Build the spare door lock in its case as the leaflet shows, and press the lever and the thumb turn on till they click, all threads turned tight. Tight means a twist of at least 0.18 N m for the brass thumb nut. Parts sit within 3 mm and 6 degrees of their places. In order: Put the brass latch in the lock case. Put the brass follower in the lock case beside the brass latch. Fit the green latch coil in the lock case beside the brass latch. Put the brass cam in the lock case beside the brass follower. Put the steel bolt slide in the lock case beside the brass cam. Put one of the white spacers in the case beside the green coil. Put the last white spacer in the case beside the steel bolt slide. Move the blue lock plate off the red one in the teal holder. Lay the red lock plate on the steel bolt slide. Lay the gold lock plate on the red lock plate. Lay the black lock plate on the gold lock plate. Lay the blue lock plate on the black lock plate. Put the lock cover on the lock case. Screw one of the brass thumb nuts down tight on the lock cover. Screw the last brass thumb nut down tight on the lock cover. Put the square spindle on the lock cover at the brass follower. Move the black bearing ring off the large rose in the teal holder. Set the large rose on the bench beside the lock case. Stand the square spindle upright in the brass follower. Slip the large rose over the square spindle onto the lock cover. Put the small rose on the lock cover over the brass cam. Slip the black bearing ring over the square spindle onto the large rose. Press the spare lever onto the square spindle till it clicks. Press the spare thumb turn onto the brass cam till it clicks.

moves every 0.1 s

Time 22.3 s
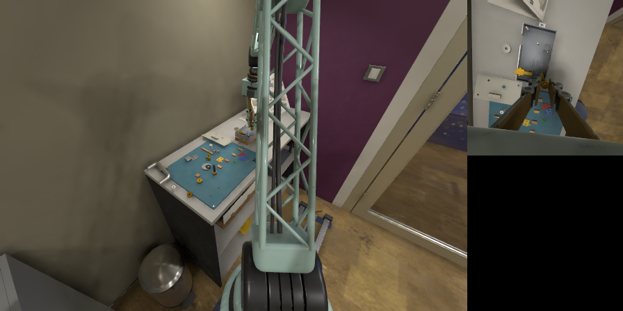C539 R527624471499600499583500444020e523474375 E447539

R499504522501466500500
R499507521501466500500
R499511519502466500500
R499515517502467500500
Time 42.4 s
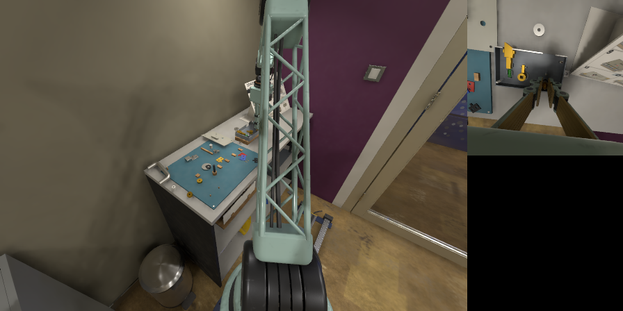C539 R539640496500600499562500579014e530493396 E447539

hold
hold
R500500500500500500539
R500498500
R500491500
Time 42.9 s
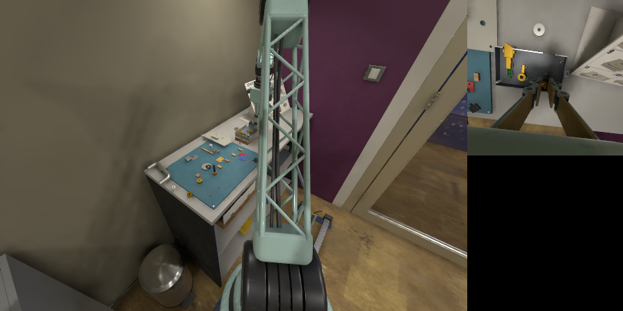C539 R539640495500600500562500579022e530493396 E447539

R499482499500499500500
R491475494500495500500
R481474488500491500500
R467476477500486500500
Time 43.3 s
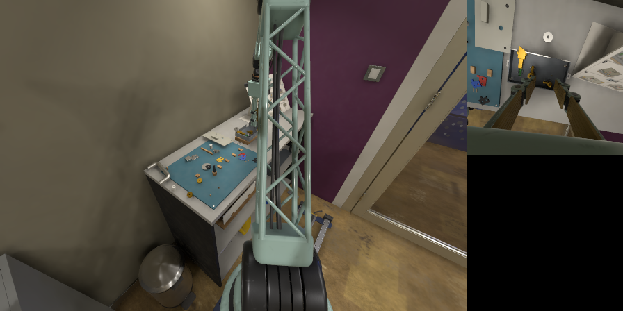C539 R535630493500600500556500583054e528488390 E447539

R455480469500482500500
R447484464499480500500
R445489462499479500500
R445493461499478500500
